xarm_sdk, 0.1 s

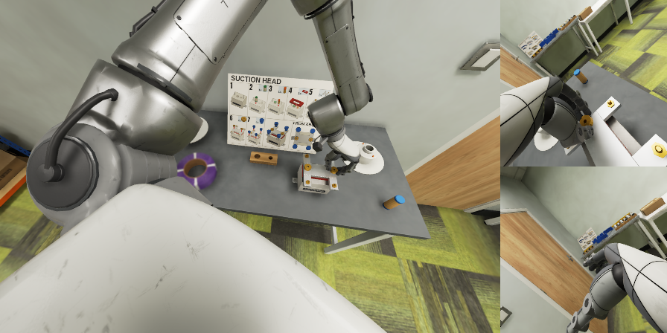R 378 -480 325, 94 30 -17, 31 -95 6, 104, tips 9 -10 133, 25 112 135, 7 113 135, -11 113 131. L 545 2 118, 1 0 -100, -32 95 0, 16, tips 16 -34 134, 25 -66 135, 6 -67 135, -11 -47 60. Base. Head 38 57. Camera 109 41 620, 43 34 -83, 62 -79 0
right.set_servo_cartesian([377.8, -479.5, 325.4, 159.7, -79.4, 38.2])
right.set_gripper_position(850)
right.move_thumb(8.8, -10.0, 133.1)
right.move_index(24.9, 112.2, 134.9)
right.move_middle(6.5, 112.7, 135.3)
right.move_ring(-11.4, 113.1, 131.3)
left.set_servo_cartesian([544.5, 2.0, 118.3, -179.8, 0.5, -161.6])
left.set_gripper_position(134)
left.move_thumb(15.9, -33.9, 133.5)
left.move_index(25.5, -66.4, 135.1)
left.move_middle(6.4, -66.6, 134.5)
left.move_ring(-10.7, -46.7, 60.3)
base.move(0.0, 0.0, 0.0)
head.move(38.1, 56.5)

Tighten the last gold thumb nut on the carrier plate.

right.set_servo_cartesian([378.0, -479.1, 325.6, 159.1, -79.4, 38.8])
left.set_servo_cartesian([546.3, 1.1, 118.7, -180.0, 0.0, -163.3])
left.set_gripper_position(12)
left.move_thumb(14.9, -52.4, 127.5)
left.move_index(23.9, -58.7, 132.7)
left.move_middle(6.0, -58.7, 131.3)
left.move_ring(-10.7, -46.0, 60.6)
base.move(0.0, -0.1, 0.0)
head.move(37.9, 56.5)
